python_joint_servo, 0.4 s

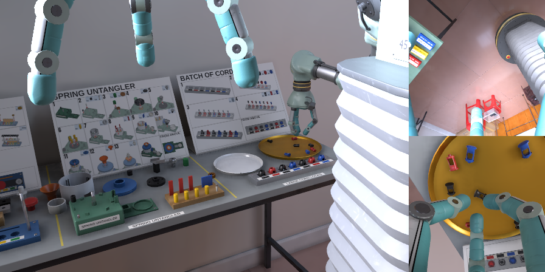R joints -31 33 69 84 85 -124 15, 30 -684 69, 1 1 -100, 87 -50 0, 19, tips 0 -18 146, 15 9 146, -15 9 146. L joints 122 37 -109 80 -105 118 -90, 538 259 497, 0 0 -100, 0 -100 0, 142, tips 0 82 147, 71 -41 147, -71 -41 147. Torso joints 471. Base. Camera 536 581 553, -12 -93 -34, -99 15 -5
right.servo_j([-0.549, 0.571, 1.207, 1.467, 1.490, -2.165, 0.261])
right.gripper.move(0.019)
right.move_thumb(0.000, -0.018, 0.146)
right.move_index(0.015, 0.009, 0.146)
right.move_middle(-0.015, 0.009, 0.146)
left.servo_j([2.137, 0.649, -1.906, 1.391, -1.836, 2.062, -1.578])
left.gripper.move(0.142)
left.move_thumb(0.000, 0.082, 0.147)
left.move_index(0.071, -0.041, 0.147)
left.move_middle(-0.071, -0.041, 0.147)
torso.move(0.471)
base.move(0.000, 0.000, 0.000)

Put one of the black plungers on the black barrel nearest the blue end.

right.servo_j([-0.547, 0.575, 1.210, 1.460, 1.479, -2.162, 0.259])
right.move_index(0.016, 0.009, 0.146)
right.move_middle(-0.016, 0.008, 0.146)
left.servo_j([2.138, 0.648, -1.906, 1.390, -1.836, 2.063, -1.579])
torso.move(0.470)
base.move(0.000, 0.000, 0.001)
